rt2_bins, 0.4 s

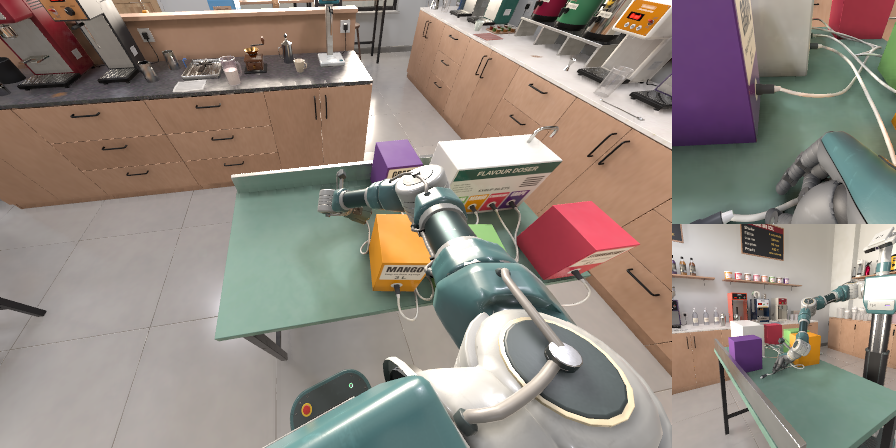R 617 -355 17, 49 -29 -82, -57 -82 -6, 6, tips 15 32 124, 16 62 125, 7 43 70, -10 41 61, -22 41 55. Base. Camera 123 -34 692, 56 -24 -80, -40 -92 0

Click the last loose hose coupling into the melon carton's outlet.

0 128 128 128 128 128 128 218 128 127 128 128 128 128 128 129 130 128 127 130 128 127 130 128 128 128
